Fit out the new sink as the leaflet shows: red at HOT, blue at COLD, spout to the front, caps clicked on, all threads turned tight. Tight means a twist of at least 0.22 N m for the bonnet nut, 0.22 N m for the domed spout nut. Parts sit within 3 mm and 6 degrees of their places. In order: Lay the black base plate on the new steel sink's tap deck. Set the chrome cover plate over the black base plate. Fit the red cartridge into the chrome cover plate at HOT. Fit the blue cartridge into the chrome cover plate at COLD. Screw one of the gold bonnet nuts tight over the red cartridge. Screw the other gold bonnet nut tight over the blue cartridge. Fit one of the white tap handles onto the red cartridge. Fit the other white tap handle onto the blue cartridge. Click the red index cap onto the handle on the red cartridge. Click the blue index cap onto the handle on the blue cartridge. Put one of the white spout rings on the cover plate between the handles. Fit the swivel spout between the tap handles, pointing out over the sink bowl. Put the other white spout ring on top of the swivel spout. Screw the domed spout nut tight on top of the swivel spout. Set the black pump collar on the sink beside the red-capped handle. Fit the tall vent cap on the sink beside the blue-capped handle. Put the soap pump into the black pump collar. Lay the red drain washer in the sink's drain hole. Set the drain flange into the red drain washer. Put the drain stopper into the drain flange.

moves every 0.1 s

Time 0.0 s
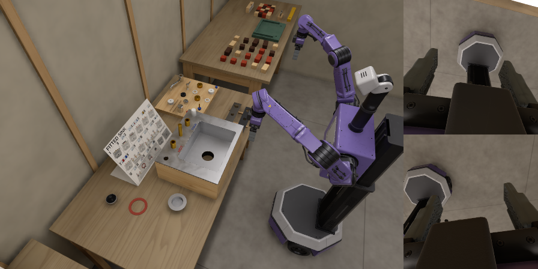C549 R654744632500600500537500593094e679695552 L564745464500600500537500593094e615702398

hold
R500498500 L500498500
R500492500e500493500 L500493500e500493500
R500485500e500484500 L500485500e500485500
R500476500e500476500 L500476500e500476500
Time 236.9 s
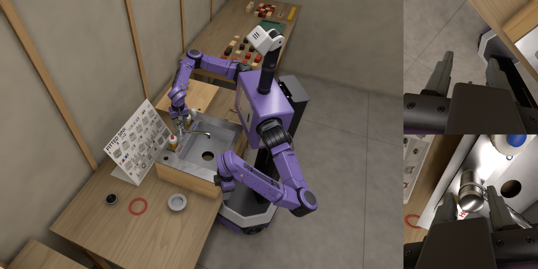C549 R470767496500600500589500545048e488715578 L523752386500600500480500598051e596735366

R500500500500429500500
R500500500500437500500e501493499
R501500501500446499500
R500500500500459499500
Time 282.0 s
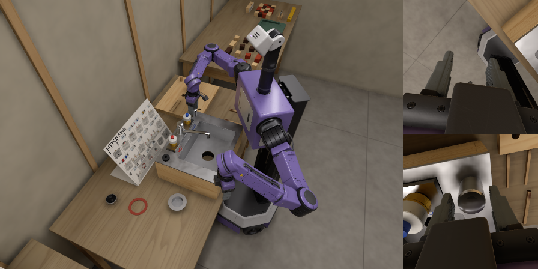C549 R487778538500600500540500592054e514729617 L523752386500600500480500598051e596734366

R490451511500505500500
R485461518500508500500
R479476524500511500497
R472494534500515500500
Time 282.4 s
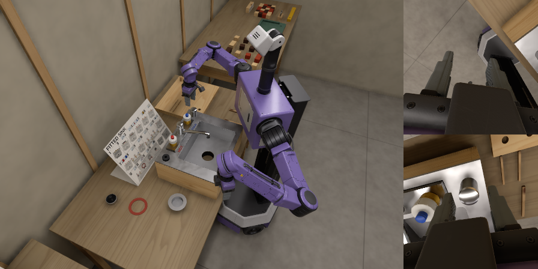C549 R482766543500600500548500588051e516726618 L523752386500600500480500598051e596734366

R465507542500519500500
R461515550500522500500
R460519555500524500500
R462521558501525500500
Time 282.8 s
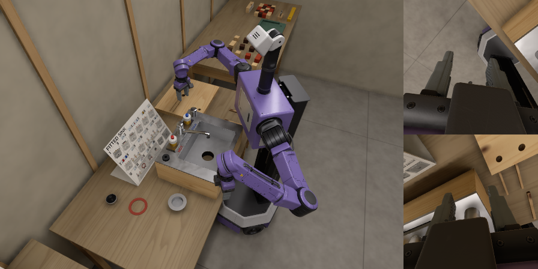C549 R469770559500600499568500574051e523726622 L523752386500600500480500598051e596734366

R465521559501525500496
R469521560501525500500
R473521560501525501495
R478521561501526501500
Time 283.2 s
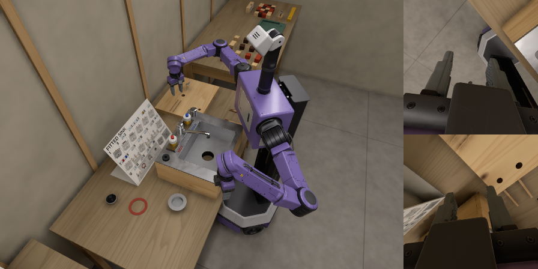C549 R459777577501600500585500552046e528726624 L523752386500600500480500598051e596734366

R484521562501526501500
R491521562500526501500
R498521563500526501497
R507521564500525500500
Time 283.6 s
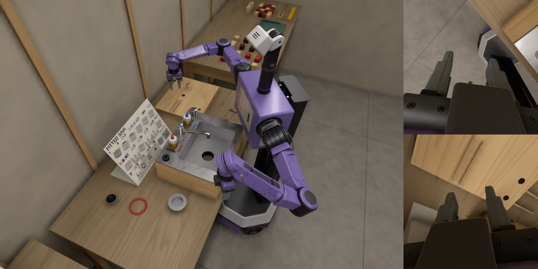C549 R456784597500600500597500526043e533726627 L523752386500600500480500598051e596734366

R515521565501525500500
R523520565501525500500
R528520564501524500497e535492507 Le499500500
R531519563500524500500
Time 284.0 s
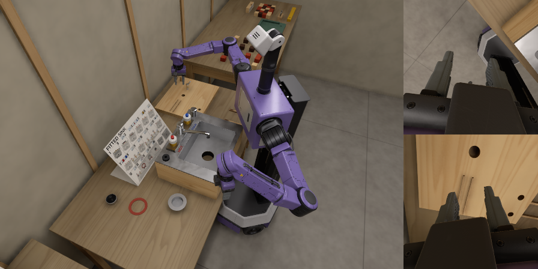C549 R462790618500600500600500499040e543725629 L523752386500600500480500598051e596734366

R532520562500523500500
R529523556500521500500
R524529547501518500500
R517532533501513500500
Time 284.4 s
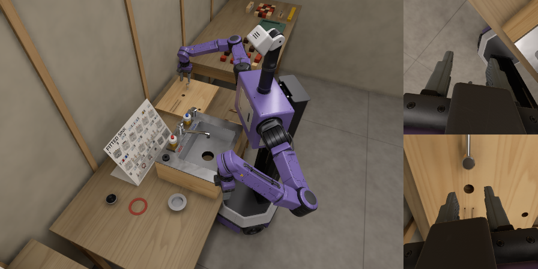C549 R471798635500600500597500476040e552723630 L523752386500600500480500598051e596734366

R510533520
R505524509
R502513503500501501500
hold
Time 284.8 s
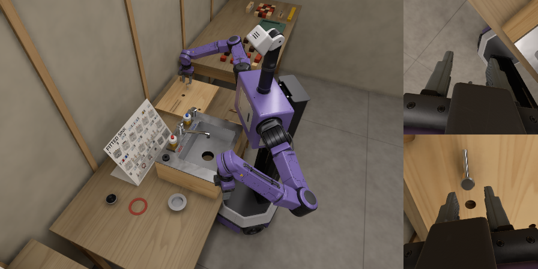C549 R473805639500600500596500472040e552724630 L523752386500600500480500598051e596734366

hold
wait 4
R499500500
hold
hold
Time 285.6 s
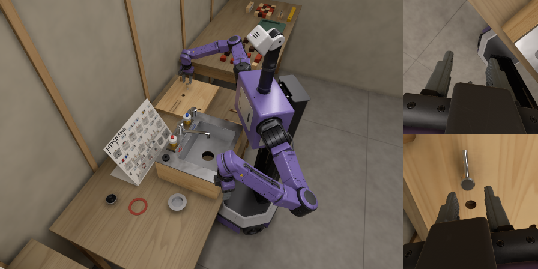C549 R473805639499600500596501472040e552724630 L523752386500600500480500598051e596734366

hold
hold
R499504503500505500500
R499508506500509499500
R499515508500511499500
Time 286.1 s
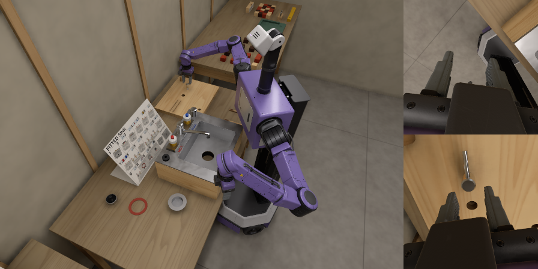C549 R473806640500600500595500468040e551724630 L523752386500600500480500598051e596734366

R499520507500509500500
R499526505
R500527502
R500521501500501500500
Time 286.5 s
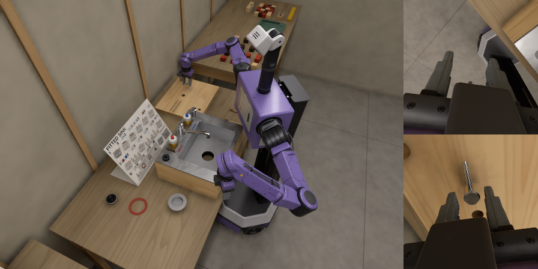C549 R472814642500600500592500461040e548726630 L523752386500600500480500598051e596734366

hold
R500504500
hold
hold
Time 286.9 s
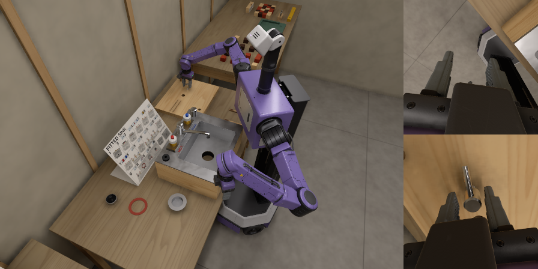C549 R472817642500600500592500460040e547726630 L523752386500600500480500598051e596734366

R500500500500500500460
hold
hold
R500500500
R500498500
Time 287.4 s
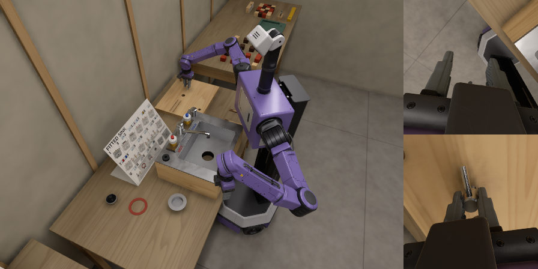C549 R472817642500600500592500460023e547726630 L523752386500600500480500598051e596734366

R500489500
R500478499
R500469496500501500500
R499466488500503500500
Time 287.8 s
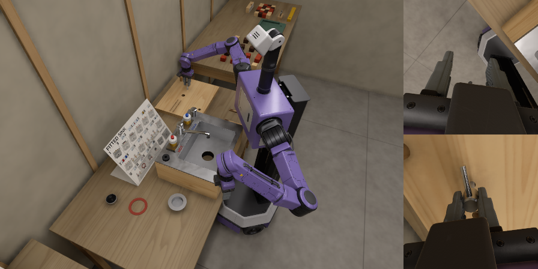C549 R472812641500600500592500460023e549725630 L523752386500600500480500598051e596734366

R497464473500507500500
R494463457500510500500e506493500 Le499500500
R492463444500513499500
R492465437500515499500
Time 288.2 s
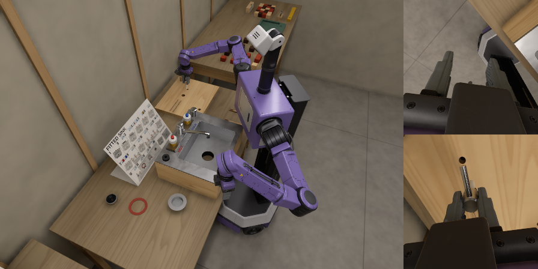C549 R471800630500600500588500452023e552724630 L523752386500600500480500598051e596734366

R492467434500516499500
R492469432500517499500
R492470432500517499500
R492471431499517499500
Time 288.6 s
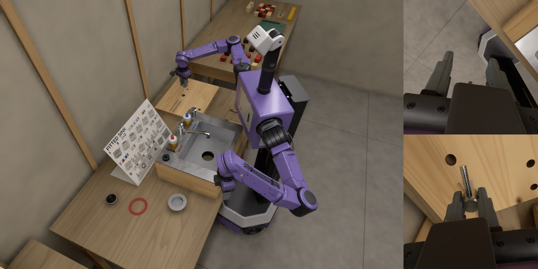C549 R468790609501600500577500437023e549724630 L523752386500600500480500598051e596734366

R492472431499516500500
R492473430499516500500
R492473430500516500500
R491473430500517499500
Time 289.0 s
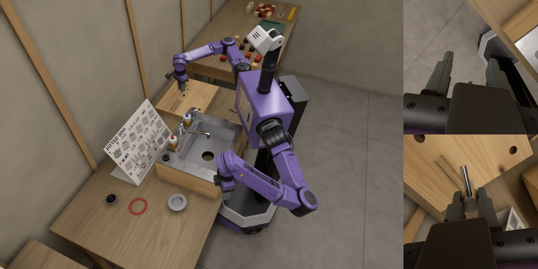C549 R466781587501600500565499424023e539725628 L523752386500600500480500598051e596735366

R491474430500517499500
R491475431500517499500e450503481
R491475430500517500500e449503476
R492475430500517500500e448503471 Le500501500
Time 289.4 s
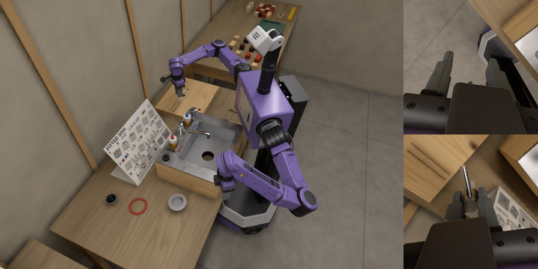C549 R463773564502600500549499413023e523726622 L523752386500600500480500598051e596735366

R492474430499517500500
R492474430499517499500
R492475430499517500500
R491474430500517500500
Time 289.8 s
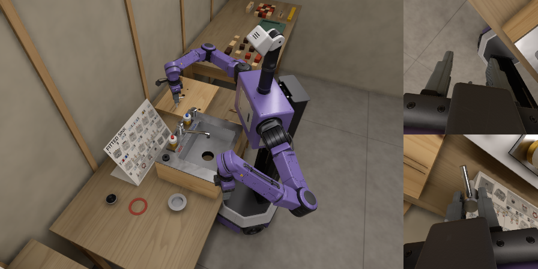C549 R461764542502600499531499405023e506726610 L523752386500600500480500598051e596735366

R491475430500517500500
R492475430500517500500
R492476429500516500500e464492440
R492477429500516500500
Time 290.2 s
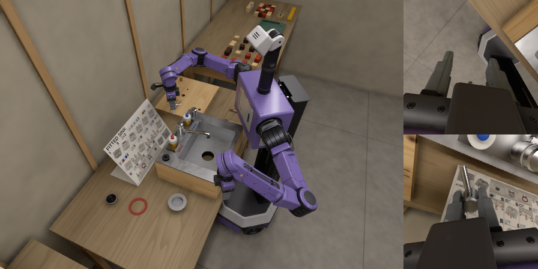C549 R458756520503600500513499401023e493722593 L523752386500600500480500598051e596735366

R491479428500517500500
R491481428500518500500
R491484427500518500500
R491488427499517500500
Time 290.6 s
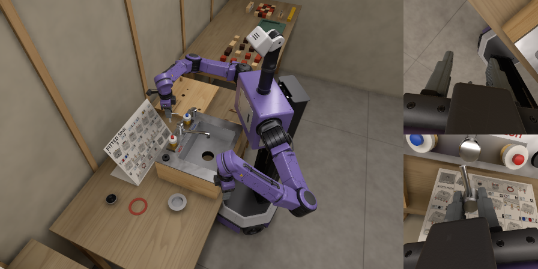C549 R456750499503600500496500400023e486719571 L523752386500600500480500598051e595735366

R491494427499517500500
R491500427499518500500
R491510429500517501500
R492521434500516501500
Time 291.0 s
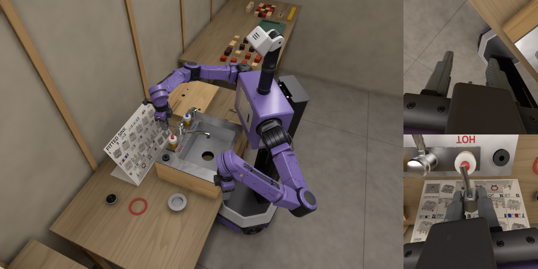C549 R454749473504600499474500403023e486716546 L523752386500600500480500598051e595735366

R493535445500513501500
R494546457499511501500
R495549473
R496545486499504501500
